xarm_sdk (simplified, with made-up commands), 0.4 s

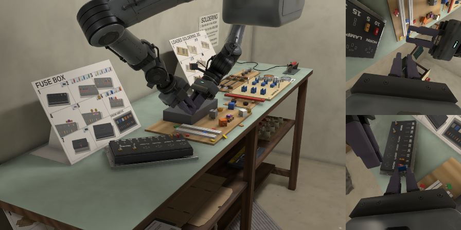R 253 -15 134, 30 63 -72, 88 -47 -4, 18. L 222 48 163, -29 -62 -73, -31 -66 69, 14. Base. Camera -436 1377 649, 45 -83 -33, -88 -48 1
right.set_servo_cartesian([252.8, -14.6, 134.4, -176.8, -44.2, 59.6])
right.set_gripper_position(162)
left.set_servo_cartesian([222.2, 47.6, 163.1, 136.7, -0.1, -25.3])
left.set_gripper_position(127)
base.move(0.0, 0.0, 0.0)

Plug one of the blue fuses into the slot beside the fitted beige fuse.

right.set_servo_cartesian([253.1, -12.0, 135.4, -179.7, -45.0, 63.8])
right.set_gripper_position(123)
left.set_servo_cartesian([222.5, 47.4, 163.1, 136.7, -0.1, -25.2])
base.move(0.0, 0.1, 0.0)
